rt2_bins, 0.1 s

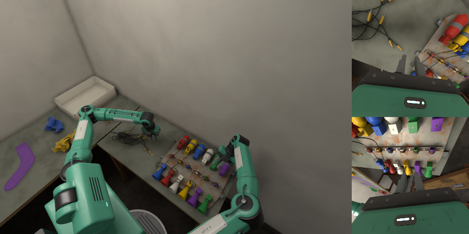R 658 -160 195, -48 21 -85, 14 -94 -32, 22. L 538 267 167, 9 -5 -99, 50 -86 9, 24. Base. Camera 154 -285 1145, 48 44 -76, 69 -73 1

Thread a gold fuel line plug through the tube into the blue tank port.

0 128 128 128 128 128 128 204 131 148 120 131 132 112 200 128 128 128
